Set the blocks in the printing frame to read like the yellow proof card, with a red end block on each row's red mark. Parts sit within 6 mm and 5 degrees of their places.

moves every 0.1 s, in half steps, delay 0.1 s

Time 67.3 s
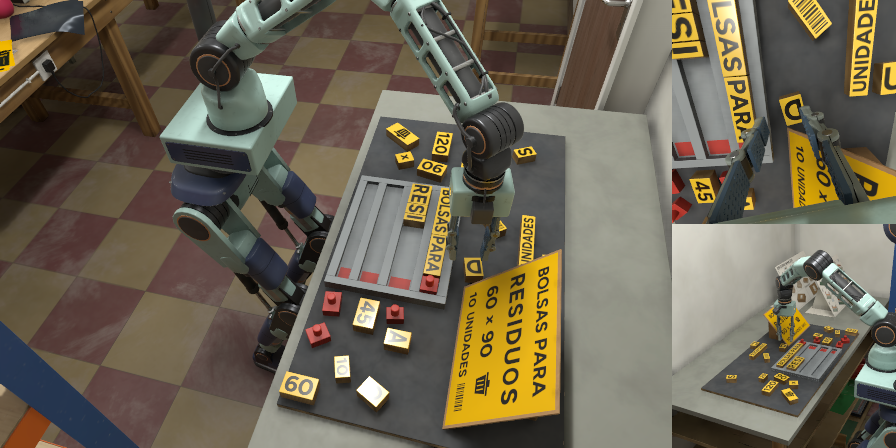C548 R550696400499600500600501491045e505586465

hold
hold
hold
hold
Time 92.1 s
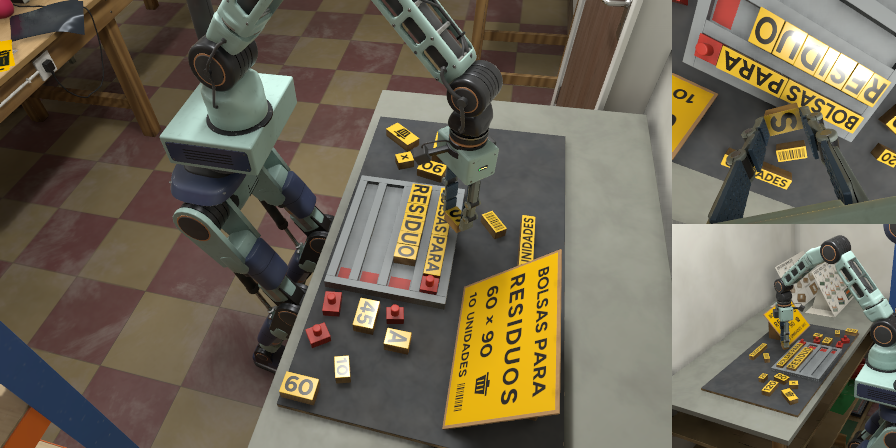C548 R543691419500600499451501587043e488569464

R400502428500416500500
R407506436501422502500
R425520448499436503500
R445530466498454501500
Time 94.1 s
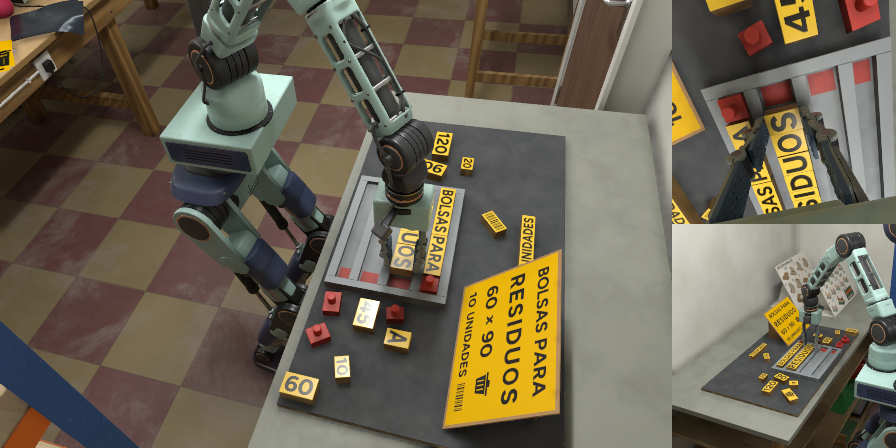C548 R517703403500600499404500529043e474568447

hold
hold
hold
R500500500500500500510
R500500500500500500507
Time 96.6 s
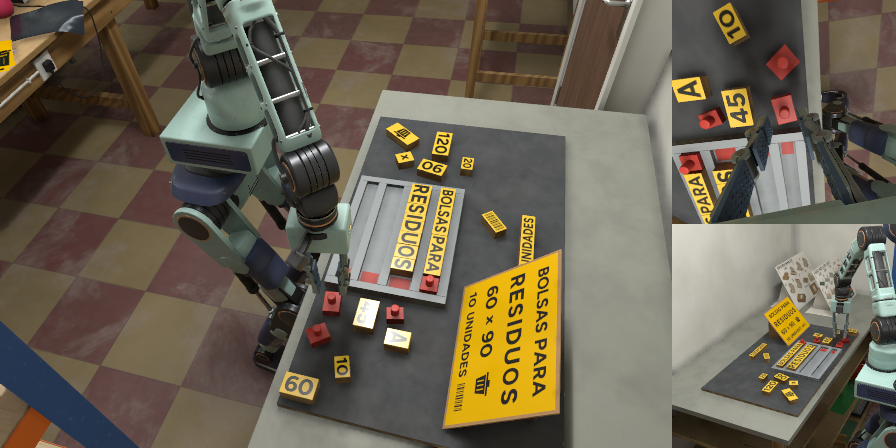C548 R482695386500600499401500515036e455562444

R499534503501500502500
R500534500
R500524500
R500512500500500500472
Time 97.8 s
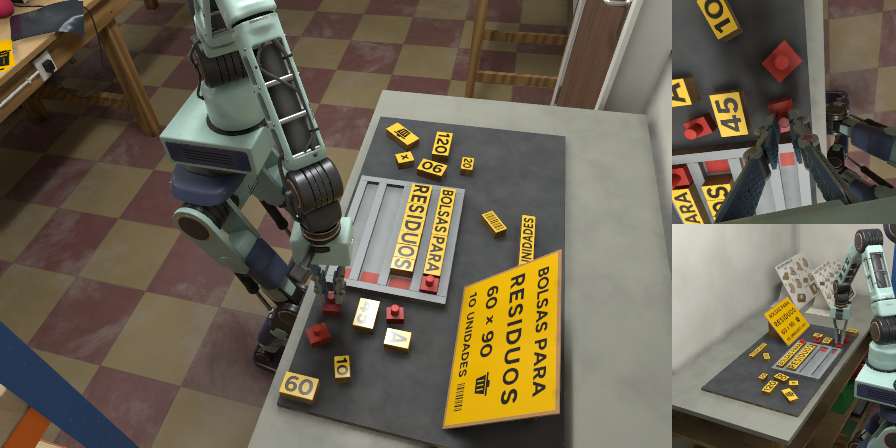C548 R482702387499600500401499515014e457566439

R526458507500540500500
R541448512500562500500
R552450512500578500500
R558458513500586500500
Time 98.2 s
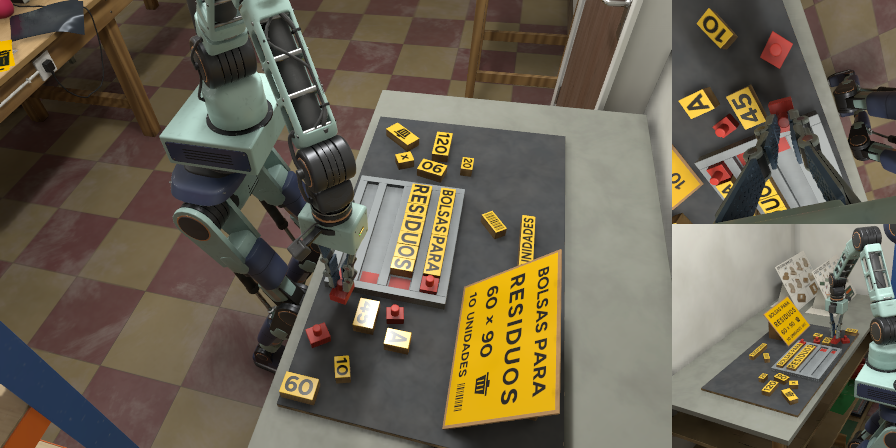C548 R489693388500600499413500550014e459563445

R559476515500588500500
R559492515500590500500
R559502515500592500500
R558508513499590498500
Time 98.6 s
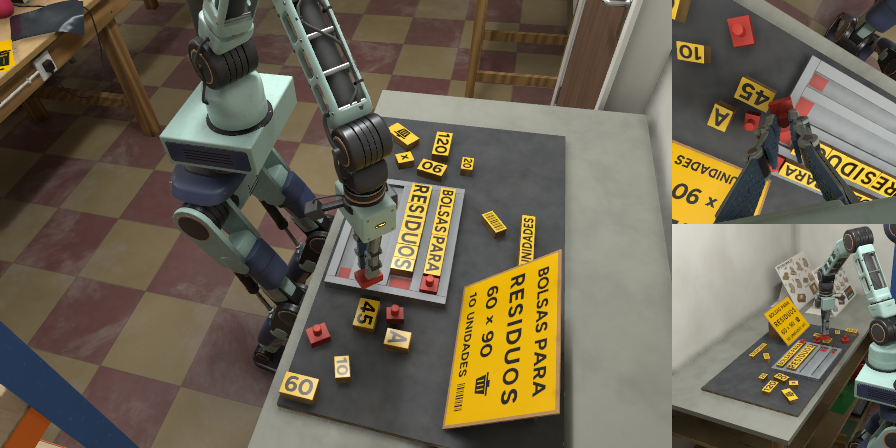C548 R502688391499600500464500593014e467562451

R555520512499584498500e552520514
R548532512501574497500e553526509
R533534507499550498500e537522502
R517526504500526500500
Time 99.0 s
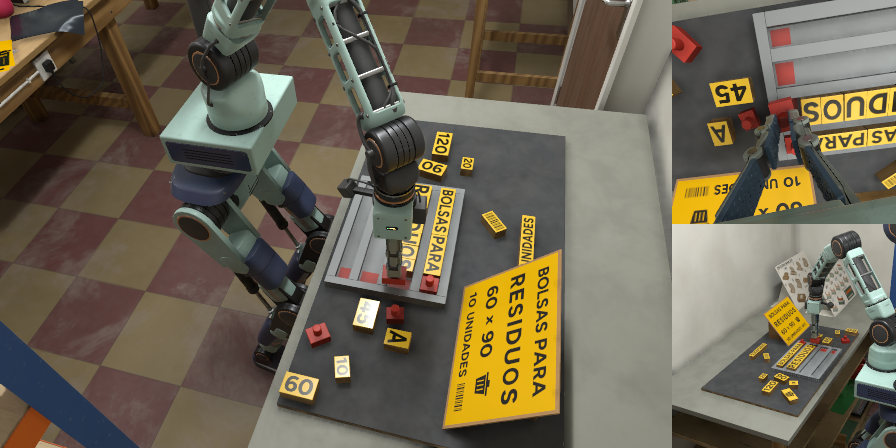C548 R513693394500600499521501598014e478567454

R506514501500510500500
hold
hold
hold
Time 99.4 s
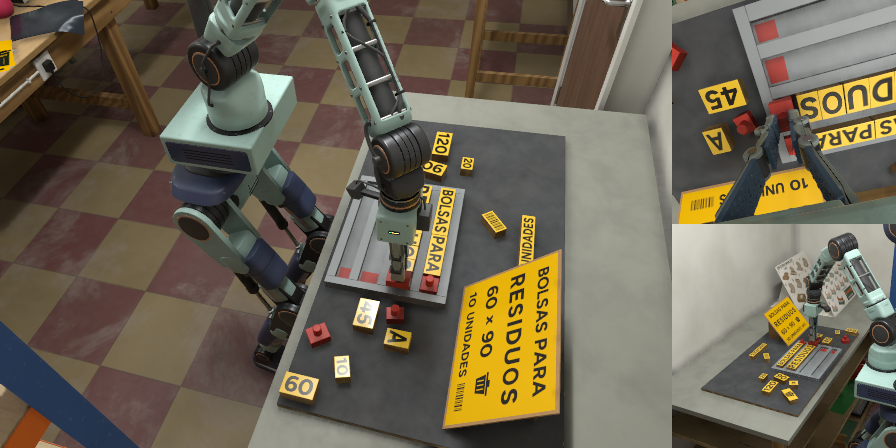C548 R514696394500600499528501596014e481569454

R500502504
R503504508
R503504508
R502506503500502500500
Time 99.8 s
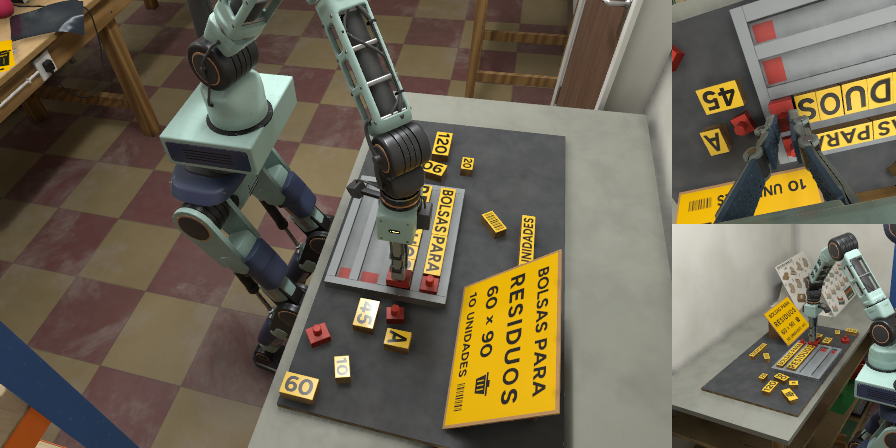C548 R514696395500600499528501596014e481569454

R501510502
R500510500
R500510500
R500512500
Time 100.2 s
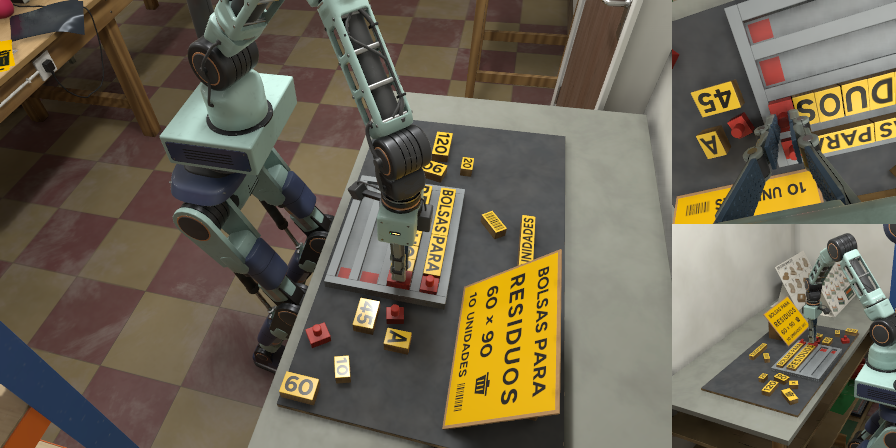C548 R515698395500600499529501596014e482570454

R500510500
R500506500
R500502500
hold
hold
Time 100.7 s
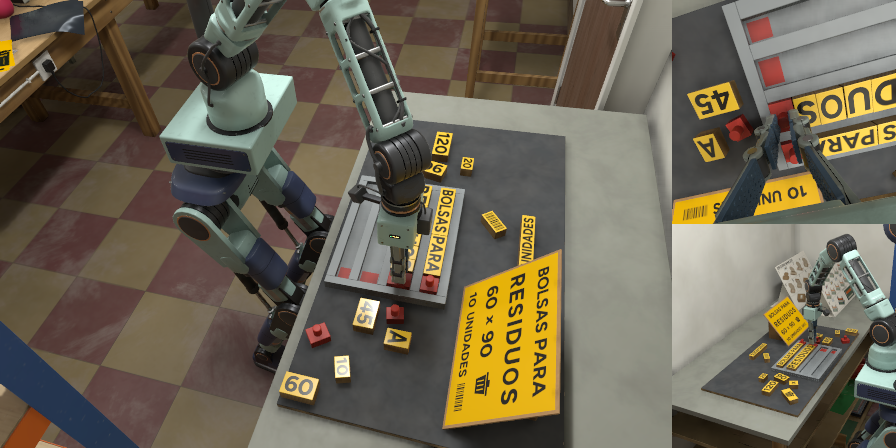C548 R515700395500600499529501596014e483570453

R500502500500500500510
hold
hold
hold
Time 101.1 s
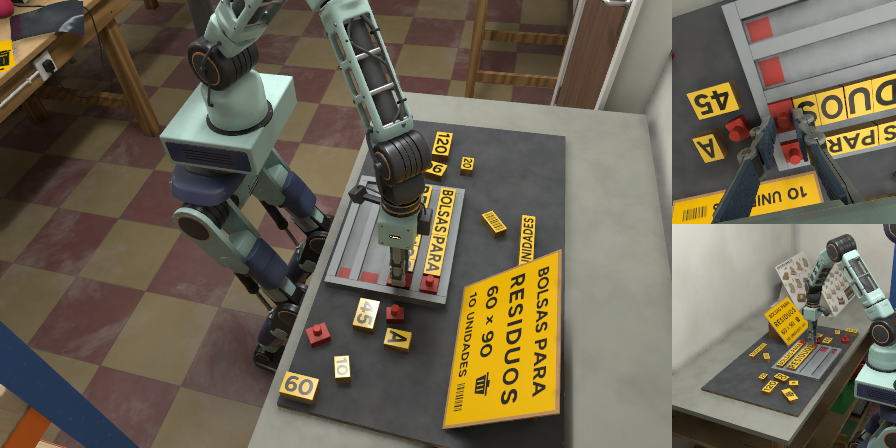C548 R515700395500600499529501596025e483571453

R500494500
R500484500
R496476498
R490474492
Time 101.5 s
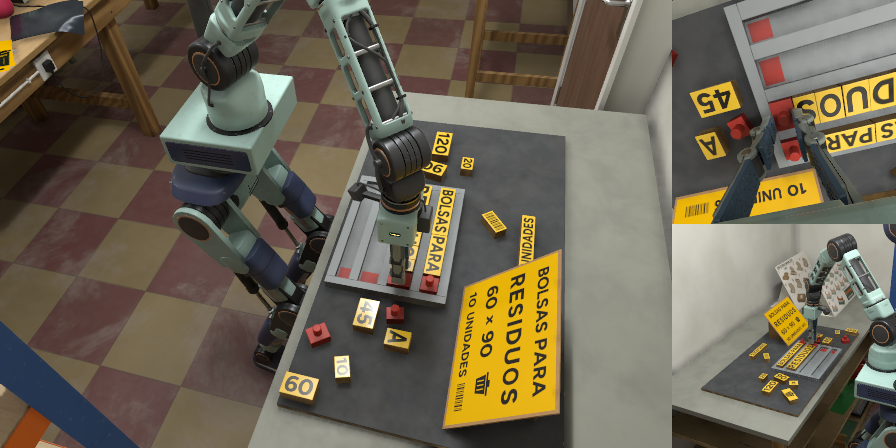C548 R515698395500600499529501596024e482570453

R475478471500500500529
R452488443
R432498423
R420500411
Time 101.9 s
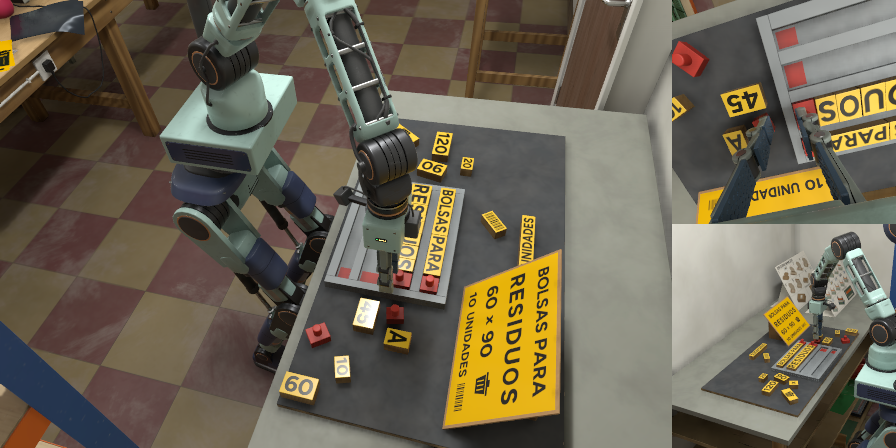C548 R507694387500600499529501596039e479568451

R418500408
R413500404
R417500406
R416498404
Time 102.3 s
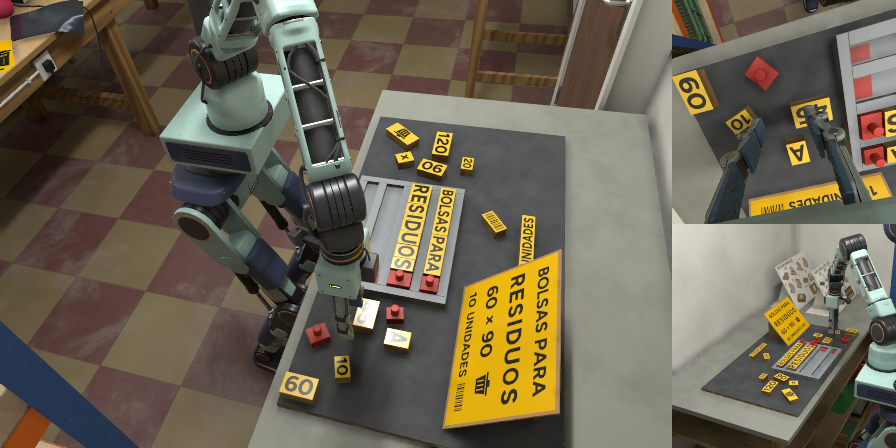C548 R488694367500600500529500596054e472573439

R418502408499502498500
R425506415e471540447
R442510435
R465512460
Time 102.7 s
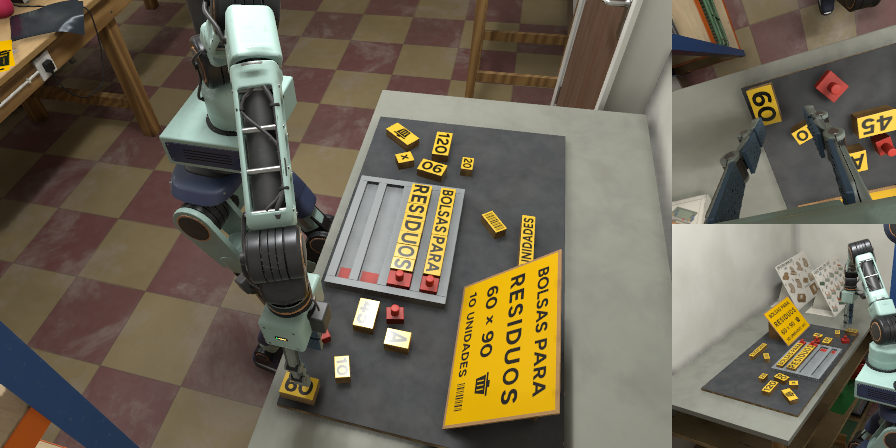C548 R471695348501600500530500596054e464581426

R484510482
hold
hold
hold
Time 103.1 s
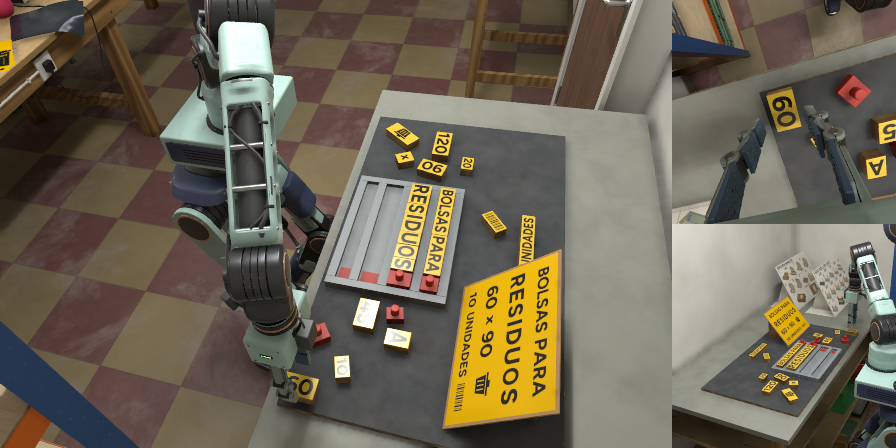C548 R467697345501600500530500596054e462584422

hold
R500514500
R498528501
R499538503
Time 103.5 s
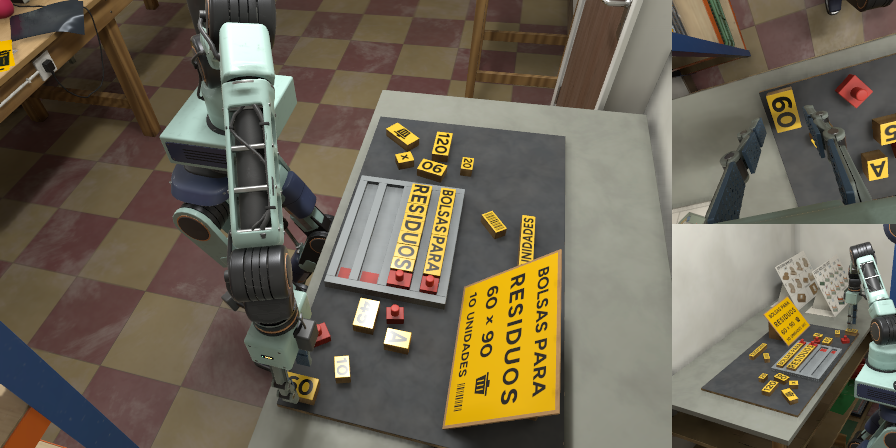C548 R467699345501600499530501596054e462585422

R499536503
R500524500
R499514498498500501474
hold
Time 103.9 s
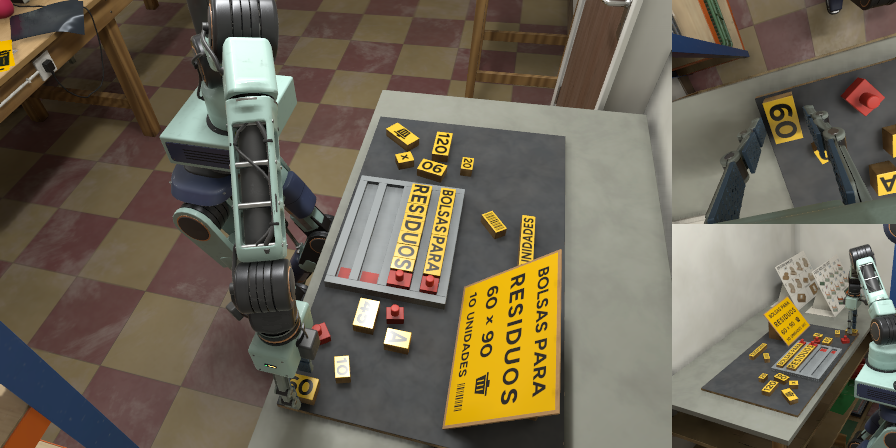C548 R467705345500600499530501596050e463588420

hold
hold
hold
hold
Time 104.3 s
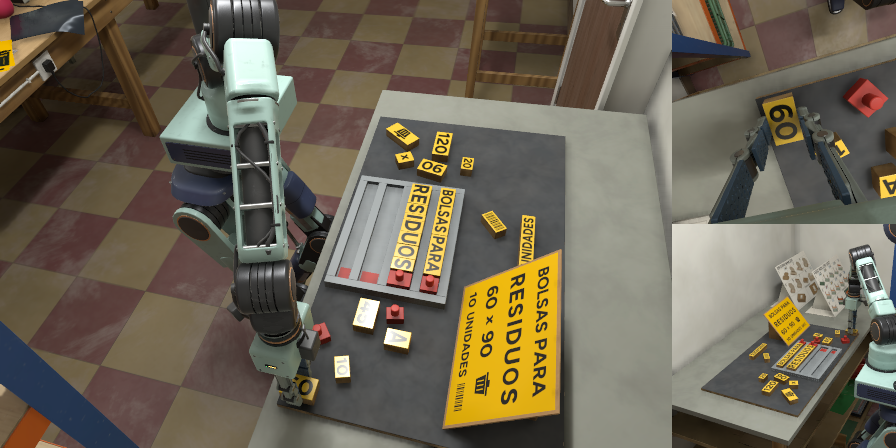C548 R467706345500600499530501596037e463588420

R501498502
R505486511500504500500
R513470527500510500500
R526452559500524500500
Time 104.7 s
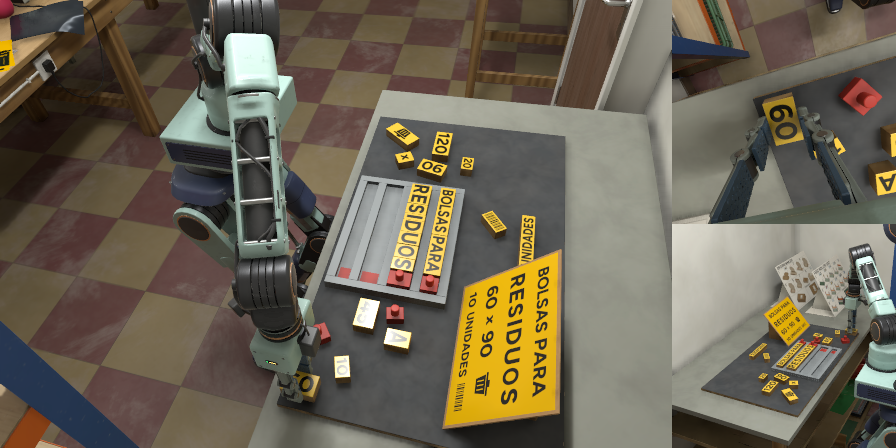C548 R468704347500600499532501595037e463587421

R538442590503538501500
R549448614503546501500
R550464620503548501500
R550482620503550501500
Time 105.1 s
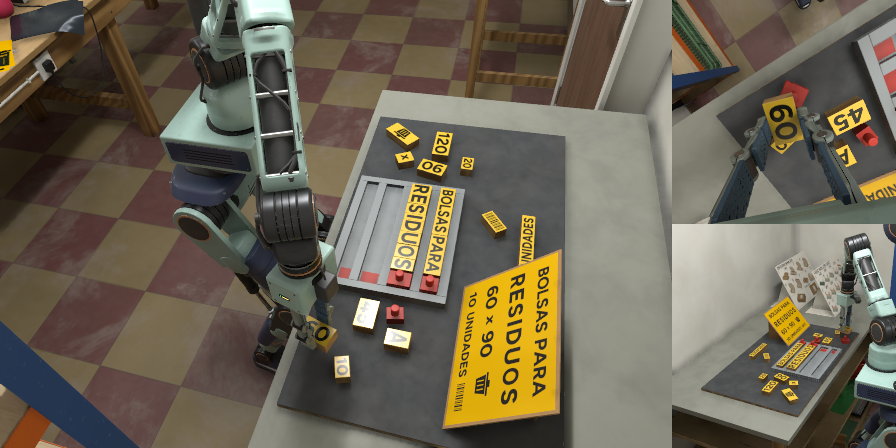C548 R477693367500600498558501582037e468573437

R553496620503552501500
R554502622503552501500e525468584
R553500620503550501500e521472581
R552500623503550501500e511474581
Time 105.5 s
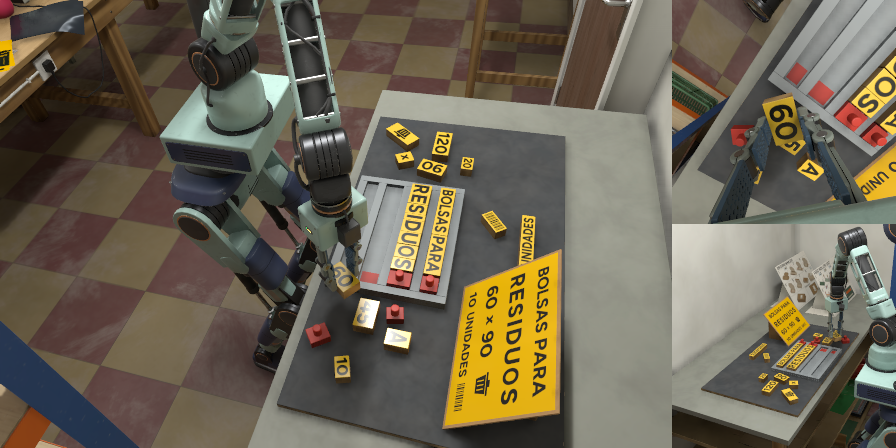C548 R489691393500600498584501554037e473563455

R550500620502550499500e505478575
R551502622502550499500e501482575
R551500622503550501500
R553502620503550501500
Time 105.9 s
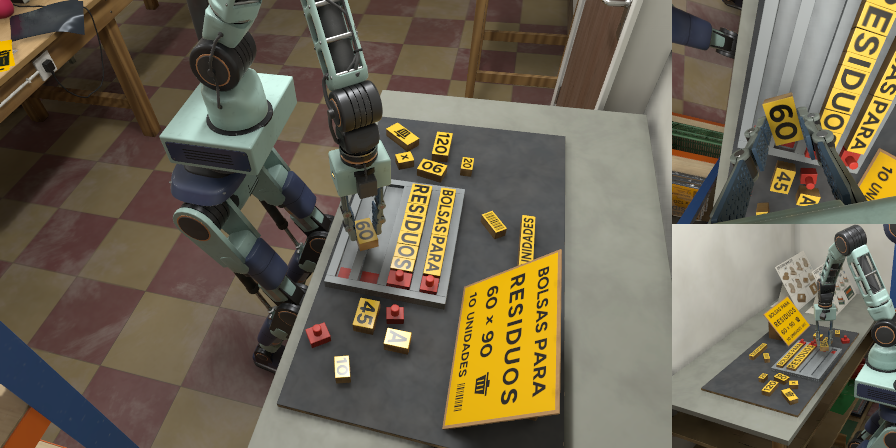C548 R501692419500600498598500519037e474558473

R551504617502550499500
R549518614502548499500
R543532601503542501500
R531536571503530501500
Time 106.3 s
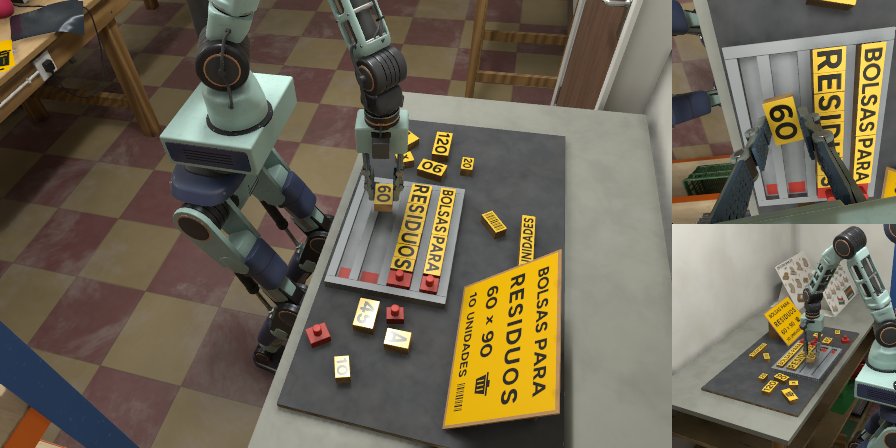C548 R512694444500600498598500483037e475556488

R517530539502518499500
R507516515
hold
R499498498500500500500
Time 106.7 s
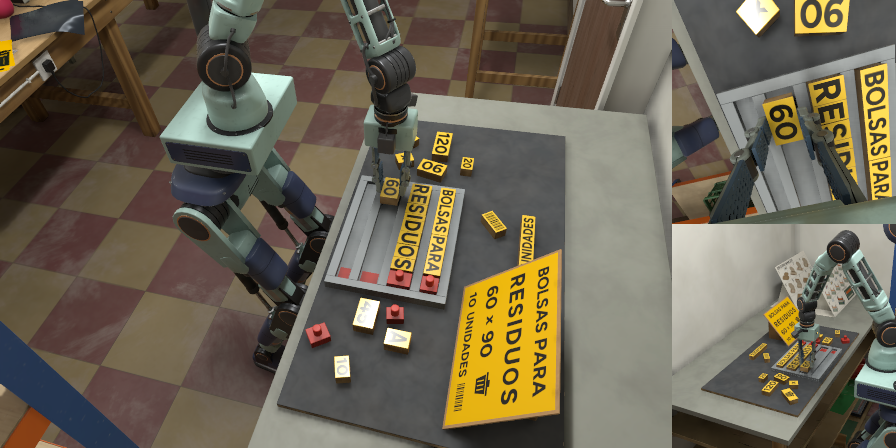C548 R516699452500600499596500471037e480559492

hold
R500500500
hold
R502500503
R504500507
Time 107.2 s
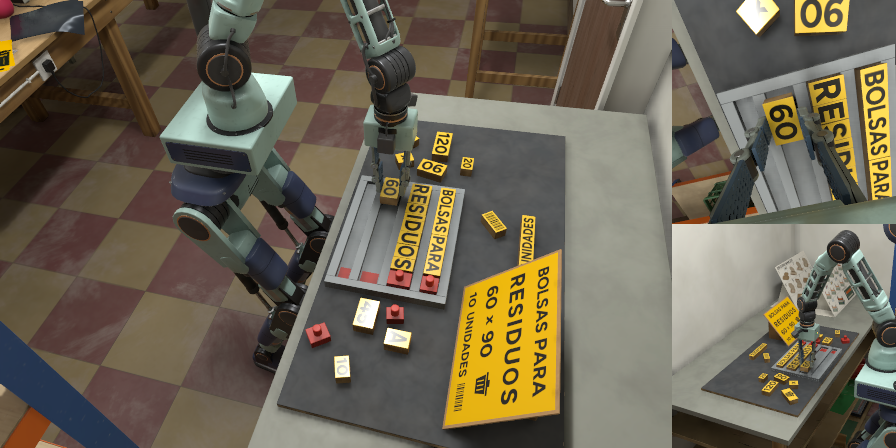C548 R516699452500600499596500471037e480559492

R504502507
R502504503
R501508502
R500510500
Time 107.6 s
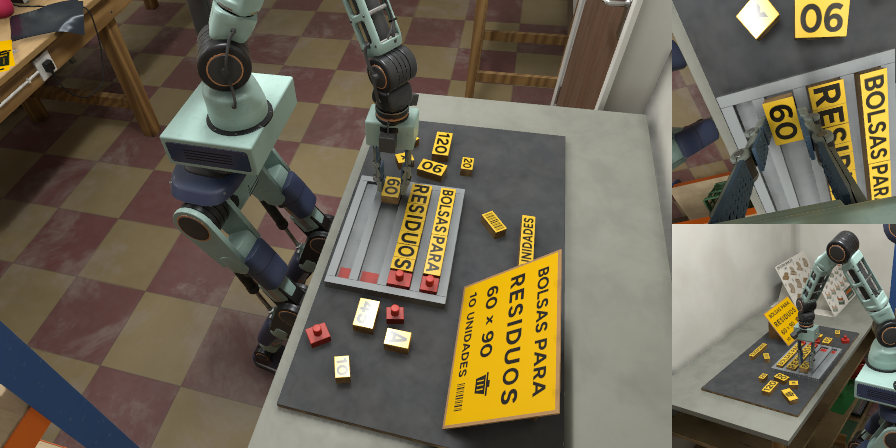C548 R516700453500600499596500471037e480559493

R500510500
R501510502
R501510502
R500506500
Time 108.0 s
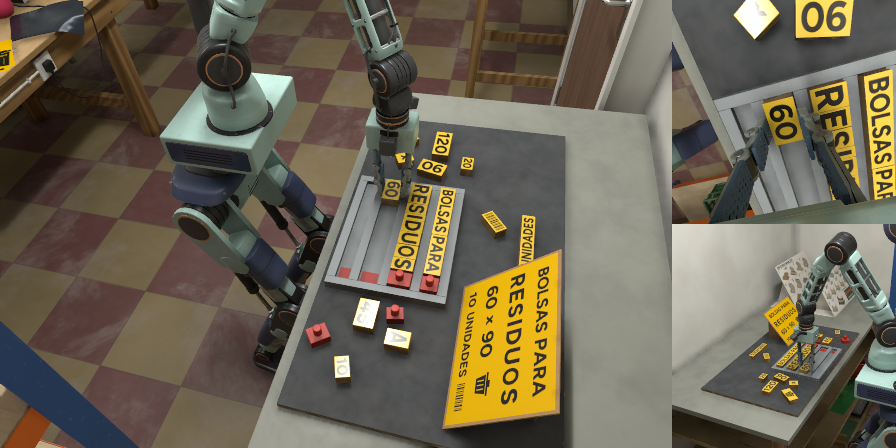C548 R516702453500600499596500471037e482561492

hold
hold
R500500500500500500510
R500500500500500500507
hold
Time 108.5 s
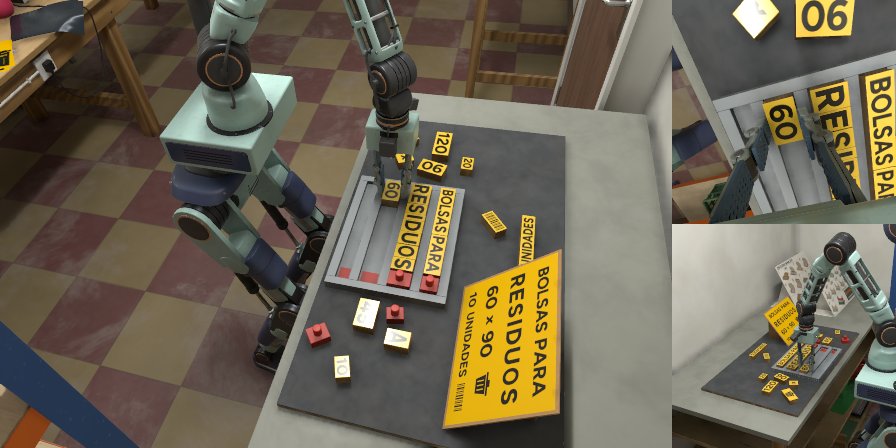C548 R516703453500600499596500471039e482561492

hold
R501498502
R503488512500494500500
R507476526500488500500
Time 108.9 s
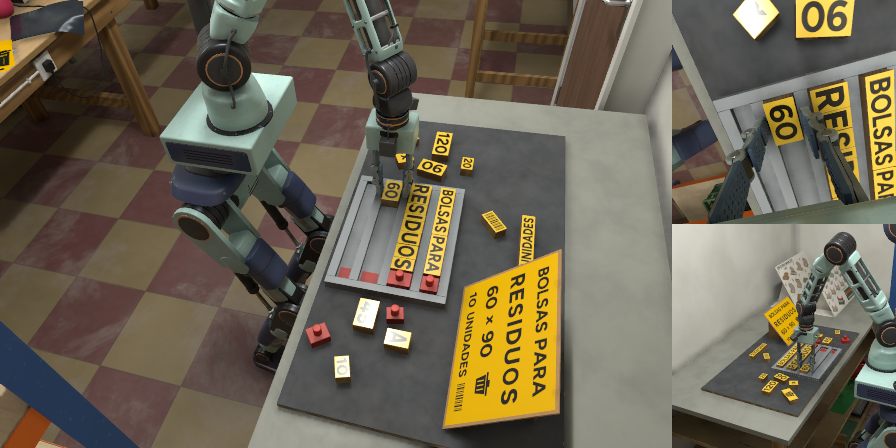C548 R517702454500600499596500472044e482561492

R517466560500472500500
R527464592500458500510
R532478610498450501500
R531496601500452500500
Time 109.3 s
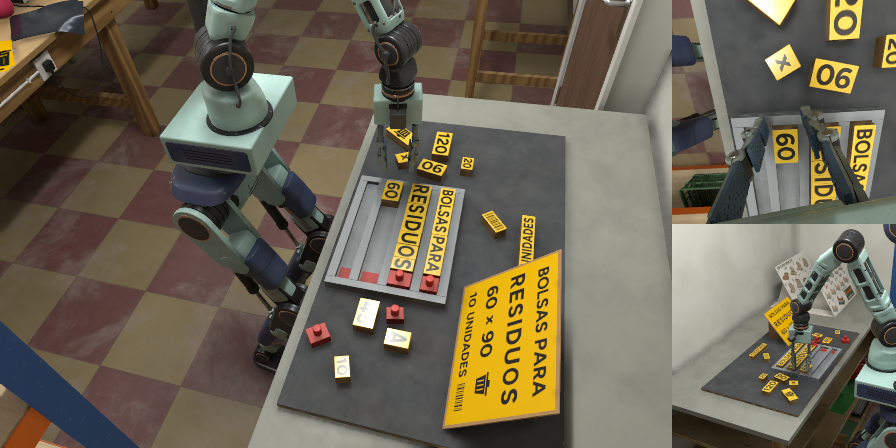C548 R522695472500600498600500501054e474557500

R522508571500466500500
R510512539500482500500
R504508514
hold
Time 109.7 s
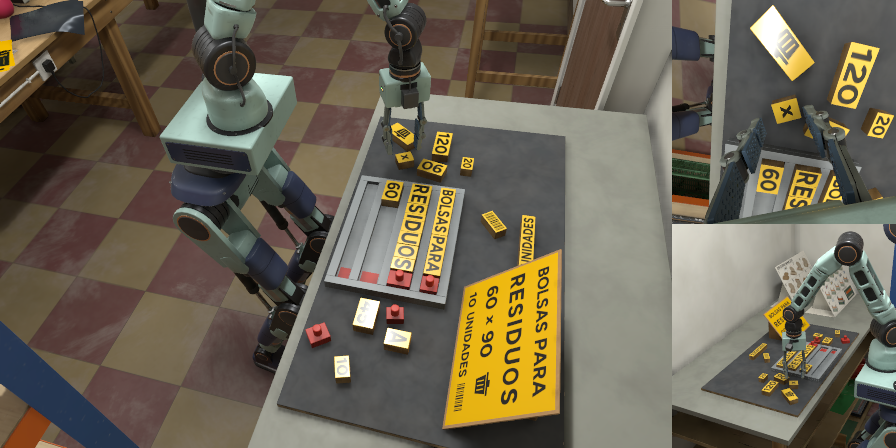C548 R526697482500600498598500518054e474558504

R502500499502500499500
Re502500503
R500500500
hold
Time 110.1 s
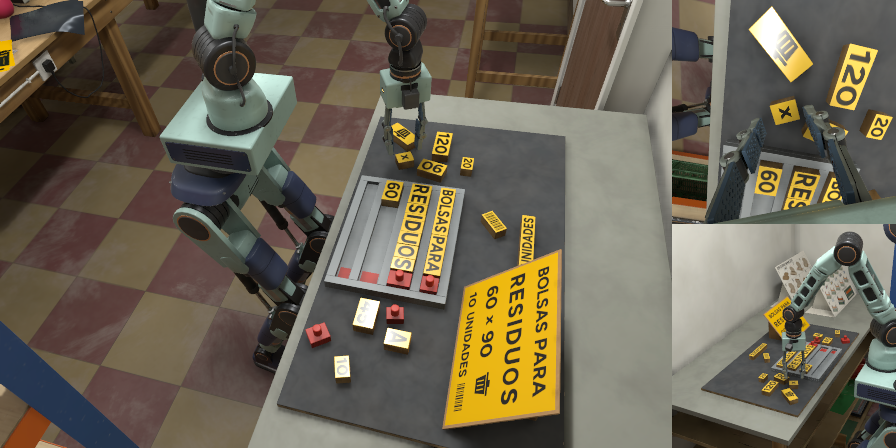C548 R526697482501600499598500518054e475558504

R500502500
R503514501
R503526501
R503532501
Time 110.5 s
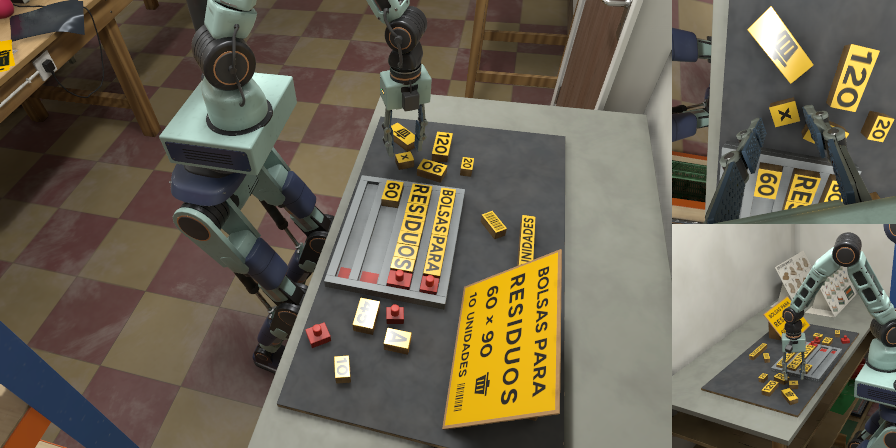C548 R526699483501600499598500518054e476558504

R503532501
R502524499
R500512500500500500474
hold
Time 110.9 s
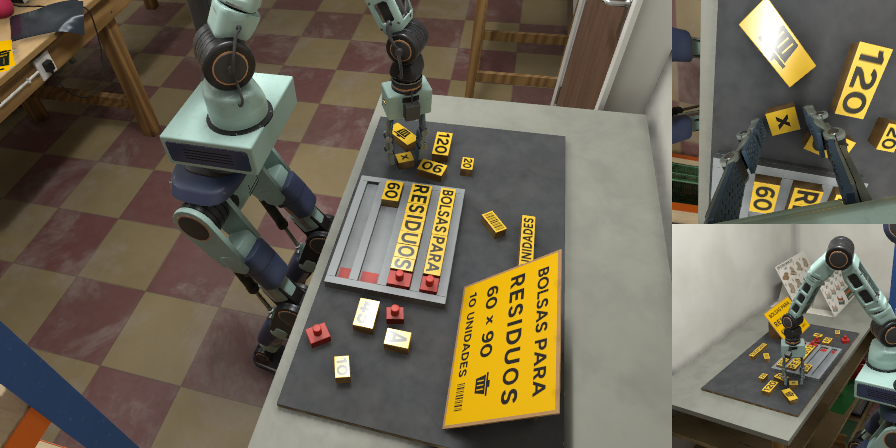C548 R527705482500600498598500518054e482562505

hold
R500500500
hold
hold
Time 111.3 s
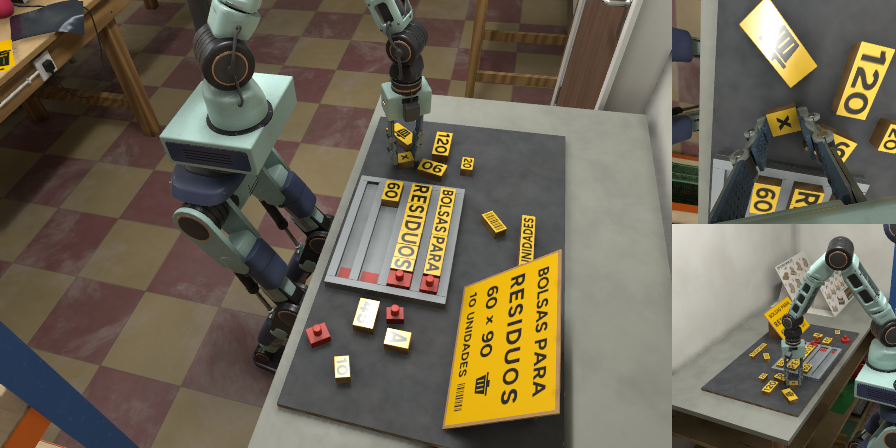C548 R526705483500600498598500518037e482562505

R501498497
R497488492500502500500
R494476480502506499500
R483460451502516499500
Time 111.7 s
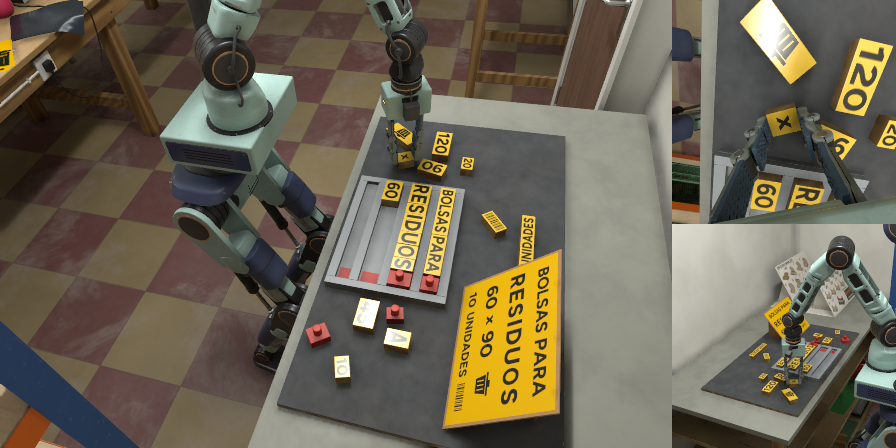C548 R526704481500600499599500517037e481561504

R476448421500526500500
R468450402501532502500
R465458389499536503500
R466478387498536501500
